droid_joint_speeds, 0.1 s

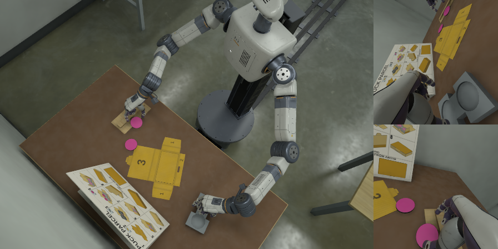R joints 52 19 -46 86 21 -76 63, 697 -79 72, 16 27 -95, 96 -26 9, 41, tips 15 8 125, 15 85 125, 6 43 75, -10 40 66, -21 39 59. L joints 53 52 -30 58 92 -67 -85, 680 479 86, 43 11 -90, -45 89 -11, 53, tips 15 -2 125, 15 -97 126, 6 -44 74, -10 -40 66, -22 -39 59. Torso joints 675. Base. Camera 879 485 1360, -27 -28 -92, -82 58 7

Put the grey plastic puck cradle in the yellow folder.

[0.00, 0.00, 0.00, 0.00, 0.00, 0.00, 0.00, 0.57, 0.000, 0.000, 0.000, 0.000, 0.000, 0.000, 0.000, 0.000, 0.000, 0.000, 0.000, 0.000, 0.000, 0.000, 0.000, 0.06, -0.03, -0.01, -0.10, 0.00, -0.07, -0.07, 0.45, 0.000, 0.000, 0.000, 0.000, 0.000, 0.000, 0.000, 0.000, 0.000, 0.000, 0.000, 0.000, 0.000, 0.000, 0.000, 0.000, 0.000, 0.000, 0.00]
